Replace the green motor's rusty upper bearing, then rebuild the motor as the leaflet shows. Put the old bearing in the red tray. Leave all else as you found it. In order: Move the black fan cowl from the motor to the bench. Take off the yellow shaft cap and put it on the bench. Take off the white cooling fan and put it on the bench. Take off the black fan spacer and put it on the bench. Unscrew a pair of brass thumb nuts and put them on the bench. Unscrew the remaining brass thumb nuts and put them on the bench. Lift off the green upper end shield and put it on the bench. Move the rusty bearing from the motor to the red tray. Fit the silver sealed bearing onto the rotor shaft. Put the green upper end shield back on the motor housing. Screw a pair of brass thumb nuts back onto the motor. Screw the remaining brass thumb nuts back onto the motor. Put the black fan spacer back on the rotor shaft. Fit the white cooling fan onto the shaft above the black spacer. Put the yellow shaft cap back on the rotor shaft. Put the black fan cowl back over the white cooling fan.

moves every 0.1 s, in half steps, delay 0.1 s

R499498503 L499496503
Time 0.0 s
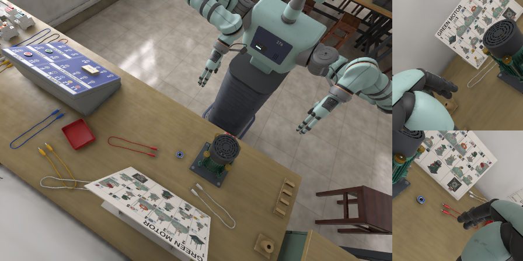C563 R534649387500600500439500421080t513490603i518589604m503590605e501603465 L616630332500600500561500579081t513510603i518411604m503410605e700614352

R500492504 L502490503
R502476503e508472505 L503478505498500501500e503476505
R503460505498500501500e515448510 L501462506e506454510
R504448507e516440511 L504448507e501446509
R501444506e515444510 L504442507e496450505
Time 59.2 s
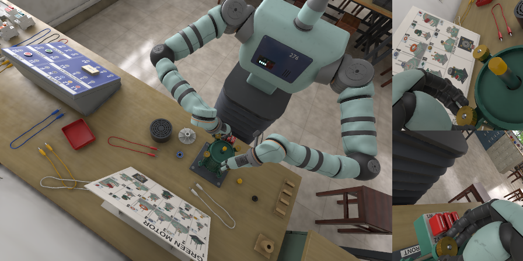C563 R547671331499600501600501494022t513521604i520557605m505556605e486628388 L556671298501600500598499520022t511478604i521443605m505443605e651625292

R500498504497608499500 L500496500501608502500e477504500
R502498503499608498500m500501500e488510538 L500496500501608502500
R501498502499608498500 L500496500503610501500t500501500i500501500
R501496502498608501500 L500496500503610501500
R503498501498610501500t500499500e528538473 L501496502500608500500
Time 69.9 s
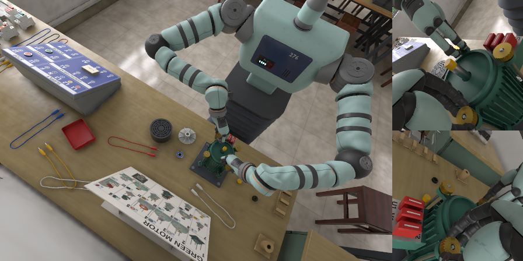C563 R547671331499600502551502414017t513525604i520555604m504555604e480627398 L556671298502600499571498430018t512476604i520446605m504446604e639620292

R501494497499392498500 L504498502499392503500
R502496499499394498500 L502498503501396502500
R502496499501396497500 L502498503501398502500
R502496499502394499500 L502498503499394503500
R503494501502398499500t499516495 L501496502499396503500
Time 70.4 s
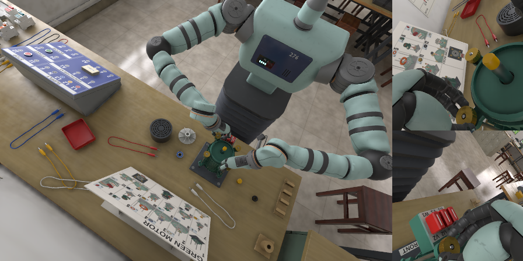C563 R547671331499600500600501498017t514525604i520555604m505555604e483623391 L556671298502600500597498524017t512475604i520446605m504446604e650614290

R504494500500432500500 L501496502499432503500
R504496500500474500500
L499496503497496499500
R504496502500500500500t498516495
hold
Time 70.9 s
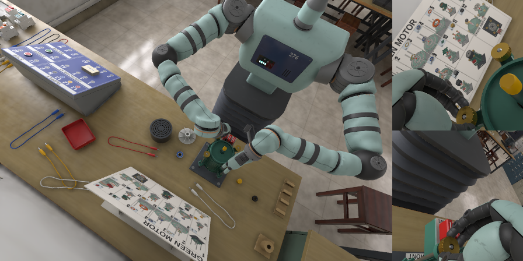C563 R547671331500600500592500538017t514525604i520555604m505554604e489622381 L556670298500600500580500560017t511476604i520446605m504446604e646617290

Rt498513496i499494499m500495498 Lt503486496i499507498m501505498
Rt499505499i500498500m500498500 Lt501495499i500503500m500502500
R503496501500504500500t501500500i500501500m500501500 L501496502500504500500t500501500i500499500m500499500
R503496501500540500500t500499500i500501500m500501500 L501498502502540499500t500501500i500499500
R503496501500582500500t500499500i500501500m500501500 L502500503501584497500t500501500i500498500m500498500
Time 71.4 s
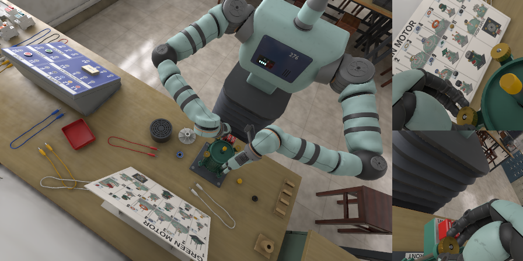C563 R547670331500600500595500532020t515523604i520556605m505555604e489622381 L556670298500600500583500555020t511478604i520445605m504445605e646617290

R502498503500600500500m500501500 L502498503500602500500t500501500
R500498504500604500500 L501496502501604502500
R500496504497606499500 L502496499501604502500
R500496504497606499500e483502541 L500496500501606502500m500500499
R502498503500608500500 L500496500503608501500
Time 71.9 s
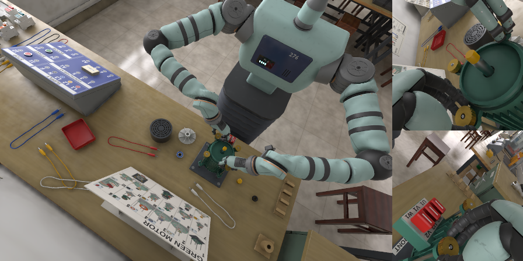C563 R547671331499600501580501440022t514522604i520557605m505556604e480621396 L556671298501600499593498464023t511478604i520443605m504443605e649614290

R503498501500610500500 L501496502503610501500
R502496499497610499500m500499500 L499496503502610499500
R500496500497610502500i500499500 L499496503500608500500i500501499
R501496502497610502500 L502496503500608500500t500501500
R503496501499606503500t500501499 L502498503499606498500
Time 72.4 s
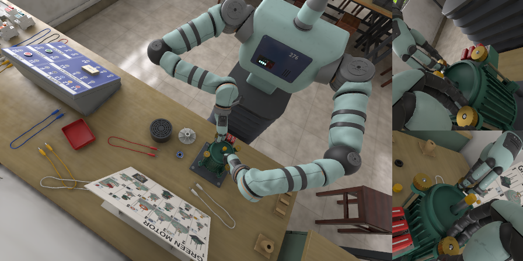C563 R547671331501600501489501401021t514522604i520556605m505556604e483628393 L555670298499600500515500401023t511479604i520444605m504443604e628619293

R503496501499570503500 L501496502498572497500
R503496501498526504500i499499499 L503496501498528497500
R503496501t500501500 Li500500501
hold
Rt499499501i500501501m501500501 Lt501498500i500499501m501499501
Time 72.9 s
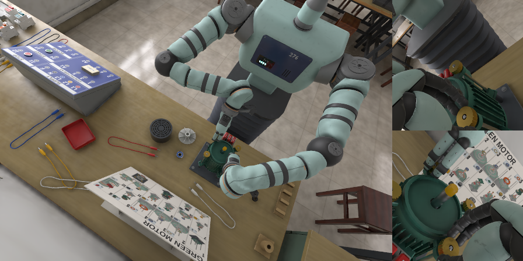C563 R547670331500600500449500414021t514522604i520555604m505556605e491630382 L556670298500600500473501404024t511479604i520443605m504443604e614617299

R501496502501502502500t499498500i500499501m501497500 Lt501495500i500504500m501502501
Ri500498501m500497500 L501498502498502501500m501503501
Rt500504500i500499500m500499500 Lt501500500m500504500
R501498502500498500500t500511498i500498499m500497499 L502496503500498500500t501495499i499503499m500501499
R502498503500464500500t501517496i499495498m500494497 L502498503500462500500t501487496i498506498m500504498
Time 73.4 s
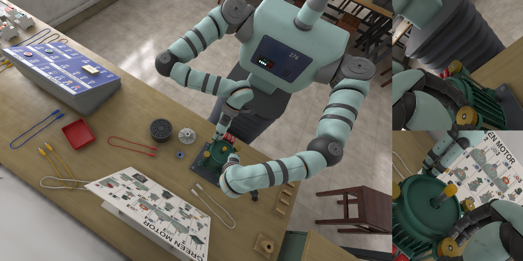C563 R547670331500600500448500414020t513521604i520555605m505555605e491629381 L555670298500600500472500404021t512478605i521445606m505445605e614617299

R501498502500420500500t501513497 L501498502500418500500t502480494i498509497m500506497
R503498501500396500500t500513496i499494498 L503498501500398500500e592510467
R501496502499390498500t500515495i499494498m500493497 L504498502501392502500i499510497m499507498
R501498502499390498500t501517494i499493498m500492497 L502498503499392503500
R501498502499390498500 L501498502499392503500t503482494
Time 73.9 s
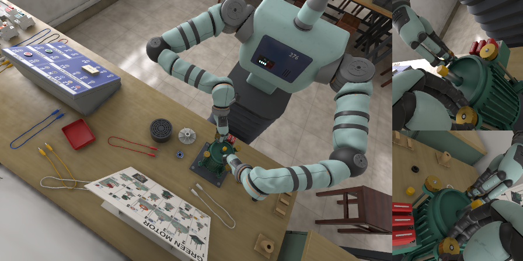C563 R547671331499600502527502404017t513524604i519555605m506555604e482627395 L556671298501600499552499414017t511475604i521446605m505445604e633618292

R500496500501390497500t501516495m499492497 L503498501501390502500
R499496498500392496500e504484479 L503498501501392502500
R500496500500396496500 L501498502501396502500
R500496500499400498500 L502498503501400502500
R502496499500398500500 L502498503498400501500
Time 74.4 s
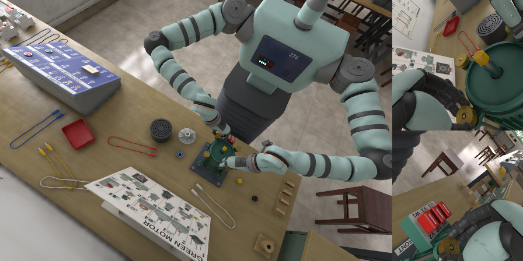C563 R547670331499600500596501474017t514525604i519555605m505555604e480621394 L556671298502600500600498500017t512475604i521446605m505445605e649611289

R503496501502394499500 L501498502498396501500
R503496501502420499500 L500496500498420504500
R503496501500464500500t499516495 L500496500497464502500
hold
hold
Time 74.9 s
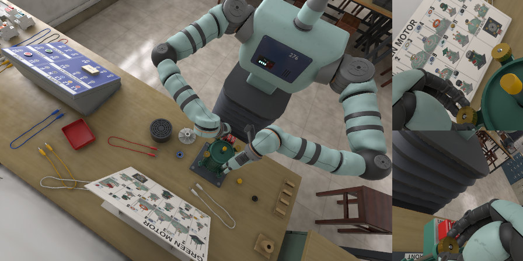C563 R547670331500600500593500538017t515524604i519555605m505554604e488621381 L556670298500600500580500560017t512475604i521446605m505446605e645613290

Rt499511497i500495499m500495499 Lt502487496i498506498m500505498
R503496501501506502500t500503499i500498499m500498499 L501498502499506498500t501496499i499502499m500501499
R503498501501544502500t500499500i500501500m500501500 L501498502499544498500t500501500i500499500m500499500
R501498502498586501500t500499500i499502500 L501500502501586497500t500501500i501499500m500499500
R499496503498600501500t501499500m500502500 L503498501502602499500t500502500i501498500m500498500
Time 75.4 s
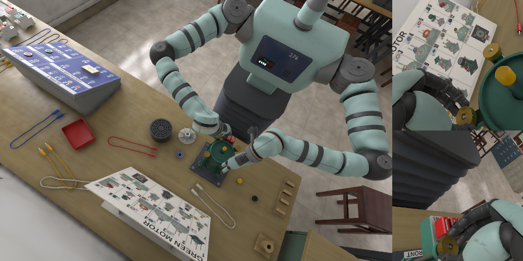C563 R547671331499600501599501515020t514522604i520556605m505555604e487621383 L556671298501600500592499540020t512477604i521445605m505445605e647613289

R500496504499600498500t501500500i500501500 L503496501501600502500t500502500i500498500m500498500
R500498504499602498500 L500496500501600502500m500498500
R501498502498602501500 L499496498500602500500
R502498503498602501500e497512518 L499496503501606502500t500501500m501500500
R502498503497606499500i500499500 L499496503503608501500
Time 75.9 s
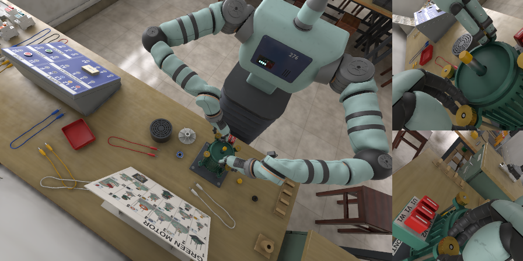C563 R547671331499600502568502426022t514522604i520557605m505556604e479619397 L556671298501600498585498447025t512479604i521442605m505442605e646612289

R503496501497610499500 L501498502502610499500
R500496500498610501500 L500498504502610499500i499499500
R500496500497610502500 L500496504502610499500
R503496501498608504500 L502496503500608500500t501500500
R502494499498576504500 L501496502499576498500
